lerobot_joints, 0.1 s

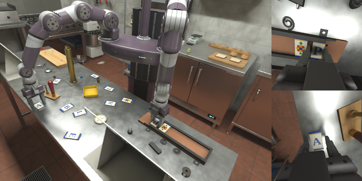R joints 33 72 21 58 1 30 71, 458 -442 17, -1 1 -100, -97 24 1, 54. L joints 10 33 66 86 4 -5 -34, 307 233 28, -1 1 -100, -35 -94 0, 43. Torso joints 907. Base. Camera 943 322 639, -79 -27 -55, -37 93 6
{"right_j1.pos": 32.6, "right_j2.pos": 71.6, "right_j3.pos": 20.7, "right_j4.pos": 58.0, "right_j5.pos": 0.6, "right_j6.pos": 30.3, "right_j7.pos": 70.6, "right_grip.pos": 58, "left_j1.pos": 10.1, "left_j2.pos": 33.1, "left_j3.pos": 65.8, "left_j4.pos": 85.9, "left_j5.pos": 3.7, "left_j6.pos": -4.6, "left_j7.pos": -34.1, "left_grip.pos": 46, "t1.pos": 907.3, "forward.pos": 0.0, "left.pos": 0.0, "turn_left.pos": 0.0}

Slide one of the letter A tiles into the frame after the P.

{"right_j1.pos": 32.7, "right_j2.pos": 72.2, "right_j3.pos": 20.7, "right_j4.pos": 57.7, "right_j5.pos": 0.6, "right_j6.pos": 29.9, "right_j7.pos": 70.5, "right_grip.pos": 58, "left_j1.pos": 10.1, "left_j2.pos": 33.1, "left_j3.pos": 65.8, "left_j4.pos": 86.0, "left_j5.pos": 3.7, "left_j6.pos": -4.6, "left_j7.pos": -34.2, "left_grip.pos": 46, "t1.pos": 907.3, "forward.pos": -0.2, "left.pos": 0.0, "turn_left.pos": 0.0}
